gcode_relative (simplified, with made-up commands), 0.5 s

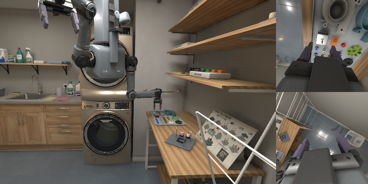R 508 -500 1645, 43 0 -90, 0 -100 0, 94. L 107 613 1004, 0 0 -100, 66 76 0, 62. Base. Camera 1111 -682 1515, -71 68 -19, 69 72 3

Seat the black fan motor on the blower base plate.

T2 G91 G1 X-0.6 Y0.4 Z-47.1 A0.0 B0.0 C1.0 S61.7
